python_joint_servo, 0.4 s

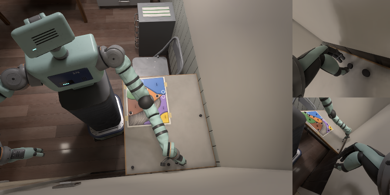R joints 65 77 -34 114 141 -90 6, 402 -198 359, 0 1 -100, 27 96 1, 15, tips 13 25 105, 18 53 105, 3 54 105. L joints 47 27 -2 46 20 -75 77, 639 438 44, 8 -4 -100, -61 -79 -2, 25, tips 13 -21 104, 20 -59 105, 5 -59 105. Torso joints 329. Base. Camera 572 207 1137, -33 15 -93, 30 95 4
right.servo_j([1.138, 1.345, -0.597, 1.985, 2.467, -1.573, 0.110])
right.gripper.move(0.015)
right.move_thumb(0.013, 0.025, 0.105)
right.move_index(0.018, 0.053, 0.105)
right.move_middle(0.003, 0.054, 0.105)
left.servo_j([0.818, 0.478, -0.034, 0.807, 0.349, -1.316, 1.336])
left.gripper.move(0.025)
left.move_thumb(0.013, -0.021, 0.104)
left.move_index(0.020, -0.059, 0.105)
left.move_middle(0.005, -0.059, 0.105)
torso.move(0.329)
base.move(0.000, 0.000, 0.000)

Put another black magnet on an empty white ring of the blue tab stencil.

right.servo_j([1.137, 1.345, -0.597, 1.984, 2.468, -1.573, 0.110])
right.move_thumb(0.013, 0.026, 0.104)
left.servo_j([0.852, 0.475, -0.047, 0.732, 0.330, -1.263, 1.338])
left.gripper.move(0.026)
left.move_thumb(0.013, -0.020, 0.104)
